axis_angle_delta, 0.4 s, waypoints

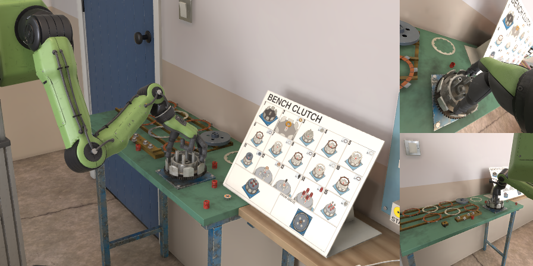R 410 -328 72, -2 1 -100, 71 -70 -2, 92, tips 16 -7 124, 23 99 126, 6 100 126, -10 42 59. Base. Camera -581 -1610 844, 58 71 -40, 78 -63 1

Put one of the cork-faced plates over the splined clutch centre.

position: 0.0 0.0 0.0; gripper: 9.4; thumb: 0.0 -0.1 0.0; index: 0.0 0.1 0.0; middle: 0.0 0.0 0.0; ring: 0.0 -0.1 0.7
base: 0.0 0.0 0.0
